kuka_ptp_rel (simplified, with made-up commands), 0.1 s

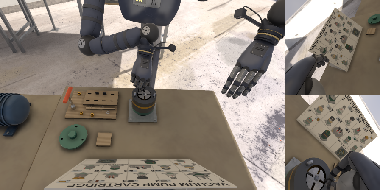R joints 38 4 -72 113 -1 -109 56, 407 59 1010, 6 -18 -98, 98 22 2, 0, tips 15 38 125, 16 54 126, 7 44 68, -10 41 61, -21 41 54. L joints 63 98 -64 125 90 -50 4, 420 370 1150, 1 0 -100, -91 42 0, 96, tips 15 26 114, 21 -121 115, 4 -121 116, -12 -122 112, -28 -117 93. Torso joints 837. Base. Camera 864 145 1490, -65 -11 -75, -23 97 6

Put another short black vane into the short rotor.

R: PTP_REL {A1 -0.22, A2 0.19, A3 -0.15, A4 -0.22, A5 -0.19, A6 0.49, A7 0.10}
L: PTP_REL {A1 0.02, A2 0.05, A3 0.02, A4 0.12, A5 -0.05, A6 -0.01, A7 0.10}
